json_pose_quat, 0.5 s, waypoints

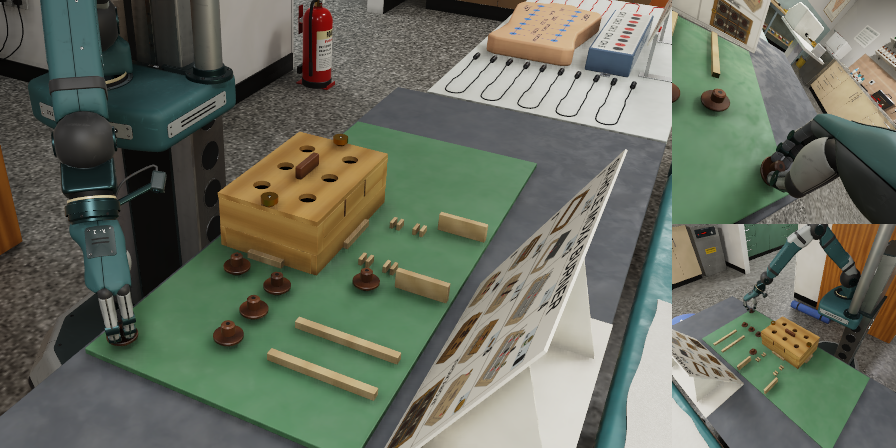R 500 411 41, 0 0 -100, 75 66 0, 11, tips 15 32 124, 24 58 125, 6 58 125. Base. Camera 1053 968 664, -77 -36 -53, -44 90 3
{"arm": {"position": [0.500, 0.411, 0.041], "rotation": [0.001, -0.411, -0.912, 0.000], "gripper": 0.011, "thumb": [0.015, 0.032, 0.124], "index": [0.024, 0.058, 0.125], "middle": [0.006, 0.058, 0.125]}, "base": [0.000, 0.000, 0.000]}

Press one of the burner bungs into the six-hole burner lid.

{"arm": {"position": [0.469, 0.419, 0.133], "rotation": [0.000, -0.388, -0.922, -0.001], "gripper": 0.000, "thumb": [0.016, 0.039, 0.122], "index": [0.023, 0.054, 0.124], "middle": [0.006, 0.055, 0.124]}}
